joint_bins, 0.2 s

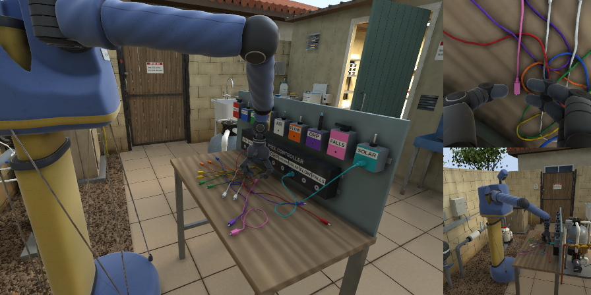R joints 88 28 -121 88 -57 -1 13, 786 -173 39, 0 0 -100, -74 67 0, 30, tips 0 -27 159, 15 26 160, -15 25 160. Torso joints 868. Base. Camera 278 -1074 550, 31 89 -33, 94 -33 2

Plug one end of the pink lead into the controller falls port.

128 128 128 127 128 128 127 50 128 128 128 128 128 128 128 128 128 128 128 128 128
